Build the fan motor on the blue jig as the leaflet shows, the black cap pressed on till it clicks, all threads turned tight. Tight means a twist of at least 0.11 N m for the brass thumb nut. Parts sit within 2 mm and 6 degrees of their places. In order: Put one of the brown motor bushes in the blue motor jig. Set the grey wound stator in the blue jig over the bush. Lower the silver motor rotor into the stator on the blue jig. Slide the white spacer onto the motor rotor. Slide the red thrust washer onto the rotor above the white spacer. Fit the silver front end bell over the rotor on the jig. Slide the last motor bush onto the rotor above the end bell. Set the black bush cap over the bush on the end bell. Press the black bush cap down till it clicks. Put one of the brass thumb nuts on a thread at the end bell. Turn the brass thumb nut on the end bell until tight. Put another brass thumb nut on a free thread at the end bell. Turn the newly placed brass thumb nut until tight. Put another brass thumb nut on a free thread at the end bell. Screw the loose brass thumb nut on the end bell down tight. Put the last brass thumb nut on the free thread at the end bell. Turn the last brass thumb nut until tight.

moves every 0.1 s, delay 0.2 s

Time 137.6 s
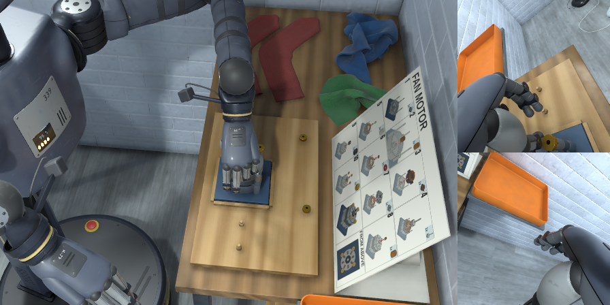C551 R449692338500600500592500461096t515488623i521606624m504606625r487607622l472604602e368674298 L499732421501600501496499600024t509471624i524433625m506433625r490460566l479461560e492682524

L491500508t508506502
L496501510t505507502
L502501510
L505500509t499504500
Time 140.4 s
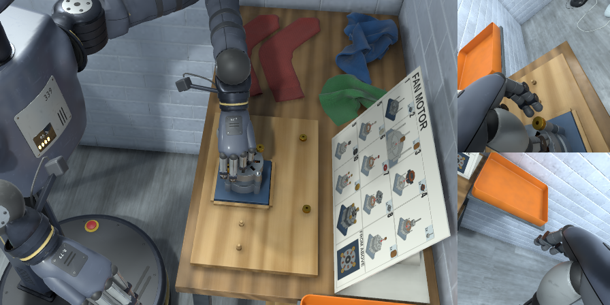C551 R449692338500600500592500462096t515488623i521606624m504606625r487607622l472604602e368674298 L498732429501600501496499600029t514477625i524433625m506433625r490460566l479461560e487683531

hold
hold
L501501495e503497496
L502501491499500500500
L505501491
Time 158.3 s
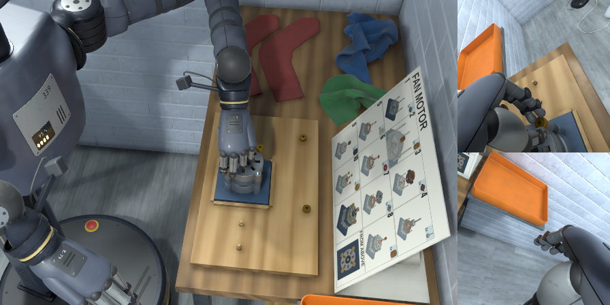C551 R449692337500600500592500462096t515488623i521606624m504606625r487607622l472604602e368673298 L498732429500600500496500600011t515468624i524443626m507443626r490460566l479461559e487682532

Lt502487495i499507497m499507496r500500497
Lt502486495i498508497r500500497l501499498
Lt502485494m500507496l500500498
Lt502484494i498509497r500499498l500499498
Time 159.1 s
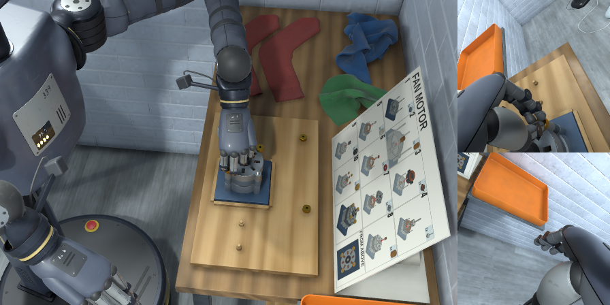C551 R449692338500600500592500462096t515488623i521606624m504606625r487607622l472604602e368673298 L498731429500600500496500600000t515460623i524447625m505445624r490459559l479459553e487682532

Lt503478490i497511495m500510495l500500499
hold
Lt503476489i497512495r499499499l500500499
L499505501501501500500t503475488i497512494m499511494
L499507501
L498509501501505501500t503474487i496513494r500499499l500499499
L499510501501511501500
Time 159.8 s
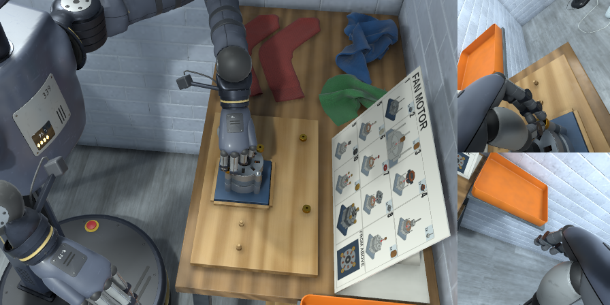C551 R448692338500600500592500462096t515488623i521606624m504606625r487607622l472604602e368673298 L498731429501600500497500600000t516460623i524448625m506446624r490458557l478459552e487682532

L499511501501523501500
L499511501501534501500
L499511501501539501500
L499511501501540500500
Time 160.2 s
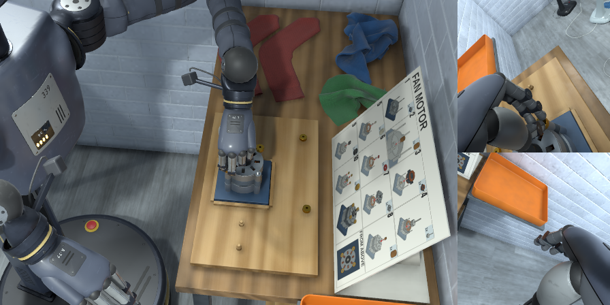C551 R448692338500600500592500462096t515488623i521606624m504606625r487607622l472604602e368673298 L498731429501600500521500598000t516460623i524447625m505446624r490457557l478458551e489683528

L499511501501541500500e515505471
L500511501501538501500
L500510502501524501500
hold
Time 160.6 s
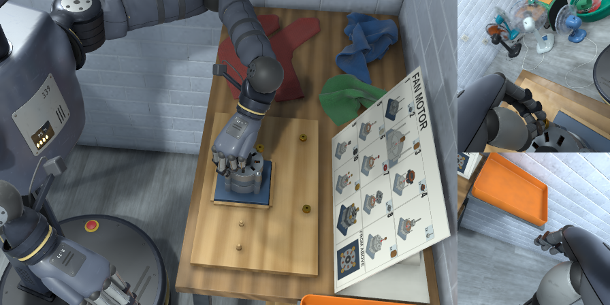C551 R448692338500600500592500462096t515488623i521606624m504606625r487607622l472604602e368673298 L498731429501600500572500570000t516460623i524447625m505446624r490457557l478458551e495685516

L500510502500502500500
hold
hold
hold
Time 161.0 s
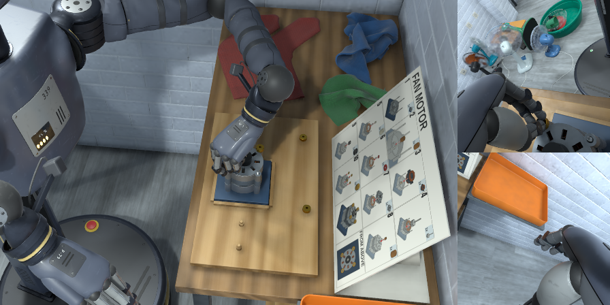C551 R448692338500600500592500462096t515488623i521606624m504606625r487607622l472604602e368673298 L498731429500600500580500559000t517460623i524447625m505447624r490457557l478458551e496685515

hold
L500504502
L500499501501498500500m500510494r500500499
L500498501501482500500t501482492i497508496m500506496r500501501l501501501
L500498502500465500500t499499499i499497499m501497499r500504504l501501503
L500498502499457499500t499510501i500490501m501491501r500502508l501502504e483491535
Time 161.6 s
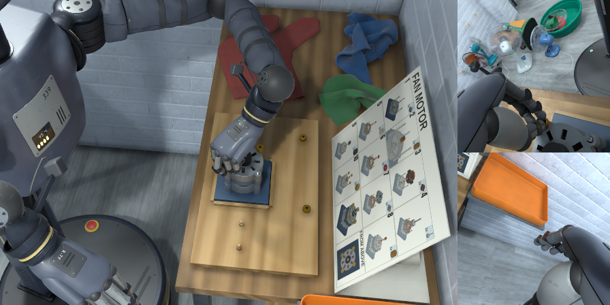C551 R449692337500600500592500462096t515488623i521606624m504606625r487607622l472604602e368673298 L498731429500600501578499563000t517460623i524447625m506446624r490457556l478458551e495685517

L500498501499454499500t500513502i501489501m501491501r500501507l501502507
L500499500500456500500t500512502i500490501m500492501r500500505
L499500499499462500500t500505501i500496500m500497501l500501504
L499500499499477500500r500500502
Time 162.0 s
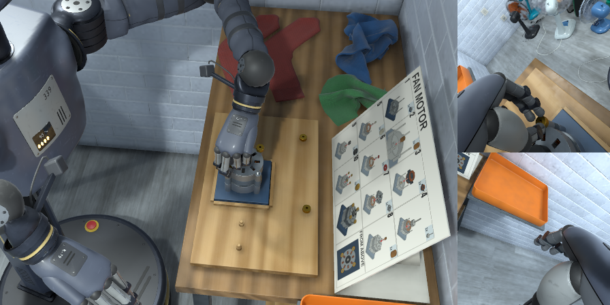C551 R449692338500600500592500462096t515488623i521606624m504606625r487607622l472604602e368673298 L498731429500600501532499595013t515466624i524439625m507438625r490460563l479460556e490682527

Li500501500m500501500r500500501
hold
hold
L500502501t500499500
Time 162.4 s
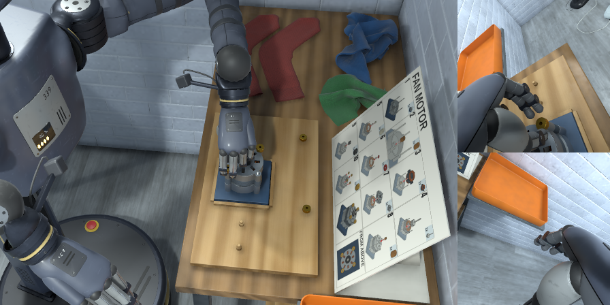C551 R449692338500600500592500462096t515488623i521606624m504606625r487607622l472604602e368673298 L498731429500600500496500600021t515471625i524436625m506436625r490460566l479461560e487681532

L500504501
L500504501
L501503500
hold
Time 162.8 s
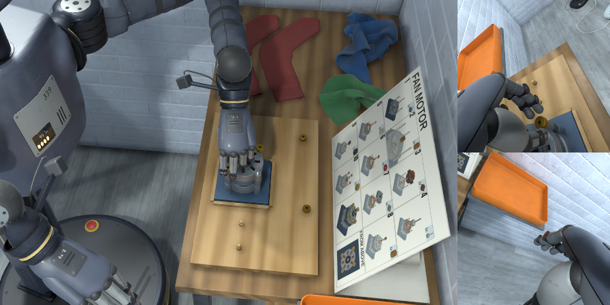C551 R449692338500600500592500462096t515488623i521606624m504606625r487607622l472604602e368673298 L498732429500600500497500600020t515470625i524436625m506436625r490460566l479461560e487681532

hold
Lt500495500i500504500m500504500
Li500505500m500505500
Lt500494500i500505500m500505500
Lt500500499i500505500m500505500
